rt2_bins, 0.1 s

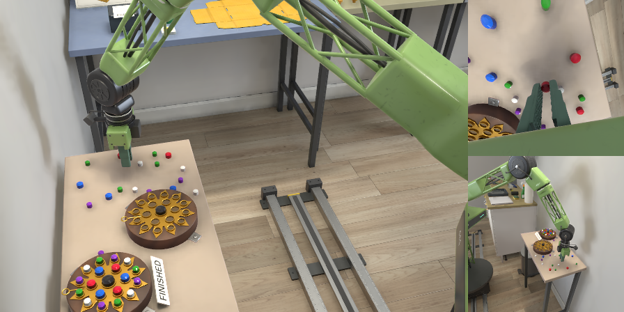R 962 -150 26, 0 0 -100, 36 -93 0, 15. Camera 370 680 839, 27 -73 -63, -94 -34 0

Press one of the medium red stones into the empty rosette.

0 116 136 134 128 129 139 255
